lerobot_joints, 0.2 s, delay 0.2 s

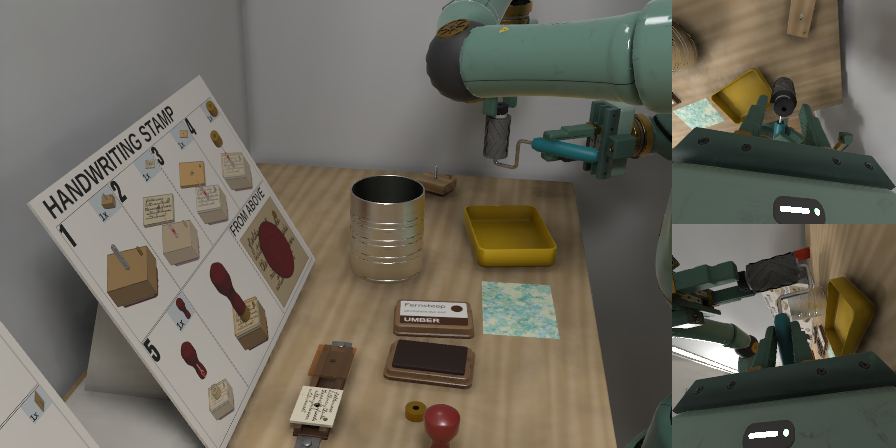R joints -25 18 -5 135 100 -41 -154, 347 -101 945, 64 77 0, 1 0 -100, 21. L joints 84 -8 -71 80 124 -137 -54, 433 -98 998, 0 0 -100, -15 -99 0, 45. Torso joints 313. Base. Camera -19 1025 1361, 50 -75 -43, -83 -55 -1
{"right_j1.pos": -24.5, "right_j2.pos": 18.0, "right_j3.pos": -5.1, "right_j4.pos": 134.5, "right_j5.pos": 99.6, "right_j6.pos": -40.7, "right_j7.pos": -154.1, "right_grip.pos": 19, "left_j1.pos": 84.2, "left_j2.pos": -7.6, "left_j3.pos": -70.9, "left_j4.pos": 80.1, "left_j5.pos": 124.0, "left_j6.pos": -137.3, "left_j7.pos": -54.2, "left_grip.pos": 41, "t1.pos": 313.3, "forward.pos": 0.0, "left.pos": 0.0, "turn_left.pos": 0.0}

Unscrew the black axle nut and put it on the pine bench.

{"right_j1.pos": -24.5, "right_j2.pos": 17.9, "right_j3.pos": -5.1, "right_j4.pos": 134.5, "right_j5.pos": 99.9, "right_j6.pos": -40.7, "right_j7.pos": -154.4, "right_grip.pos": 0, "left_j1.pos": 84.1, "left_j2.pos": -7.6, "left_j3.pos": -70.9, "left_j4.pos": 80.0, "left_j5.pos": 123.9, "left_j6.pos": -137.3, "left_j7.pos": -54.3, "left_grip.pos": 5, "t1.pos": 313.4, "forward.pos": 0.0, "left.pos": -0.1, "turn_left.pos": 0.0}
